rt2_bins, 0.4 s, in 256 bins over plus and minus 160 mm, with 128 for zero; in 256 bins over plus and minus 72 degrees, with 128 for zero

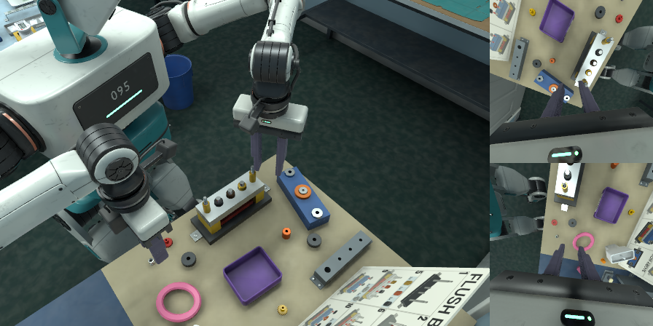R 366 -183 155, 0 0 -100, 97 -23 0, 34. L 445 92 158, 1 0 -100, -97 -25 -1, 36. Base. Camera 677 -333 745, -37 53 -77, 84 55 -2

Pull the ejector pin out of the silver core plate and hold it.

0 128 128 128 128 128 128 187 87 90 121 128 128 82 206 128 128 128
